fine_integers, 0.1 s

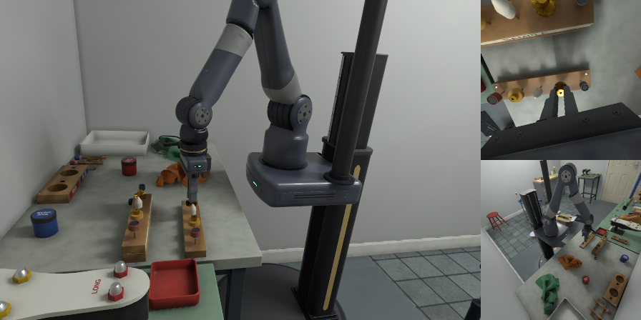R 374 154 872, 0 0 -100, 14 -99 0, 14. Base. Camera 430 864 1242, -23 -91 -35, -97 22 8
37400,15412,87173,31333,2181,-64,1374,0,0,0

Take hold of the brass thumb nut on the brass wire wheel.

37481,15414,87089,31374,1703,-78,820,9,-4,1
